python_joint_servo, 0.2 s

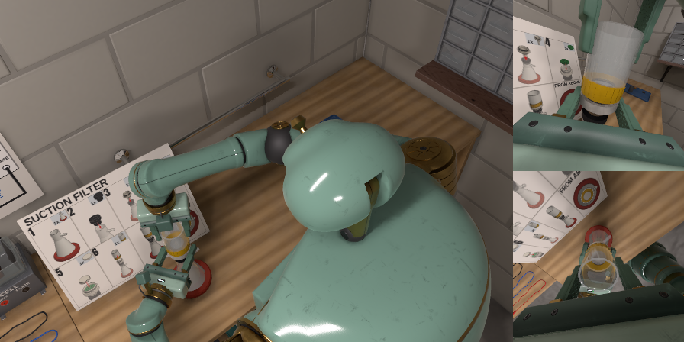R joints 76 -5 -76 69 109 -121 -30, 462 73 247, 0 0 -100, -62 -78 0, 58. L joints 8 16 -17 87 -85 57 -109, 465 67 169, 44 -90 1, -90 -44 0, 57. Torso joints 429. Camera -132 327 1187, 47 -43 -77, -73 -68 -7
right.servo_j([1.333, -0.086, -1.320, 1.198, 1.911, -2.110, -0.527])
right.gripper.move(0.058)
left.servo_j([0.146, 0.280, -0.292, 1.511, -1.486, 0.992, -1.908])
left.gripper.move(0.057)
torso.move(0.429)

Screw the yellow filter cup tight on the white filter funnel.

right.servo_j([1.362, -0.081, -1.367, 1.191, 1.925, -2.054, -0.063])
right.gripper.move(0.054)
left.servo_j([0.148, 0.278, -0.295, 1.494, -1.487, 0.995, -1.920])
left.gripper.move(0.047)
